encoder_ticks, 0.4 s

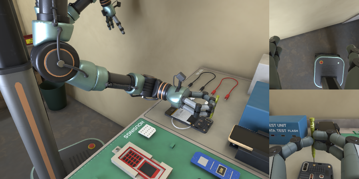R joints -21 9 87 90 66 25, 365 -510 79, 43 -90 -2, -90 -43 1, 0, tips 0 -10 130, 12 6 131, -12 6 131. L joints -4 2 129 1 -103 91, 440 242 161, 37 0 -93, 0 -100 0, 126, tips 0 75 145, 12 -74 147, -12 -74 147. Torso joints 794. Base. Camera -75 -741 398, 47 72 -51, 84 -55 0
1814,2156,3038,3070,2799,2327,0,0,-10,130,12,6,131,-12,6,131,2001,2066,3519,2062,873,3083,126,0,75,145,12,-74,147,-12,-74,147,794,0,0,2048

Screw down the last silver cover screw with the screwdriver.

1857,2135,3024,3097,2866,2281,0,0,7,119,12,-11,118,-12,-12,115,2000,2067,3520,2063,873,3083,126,0,75,145,12,-74,147,-12,-74,147,794,0,0,2048
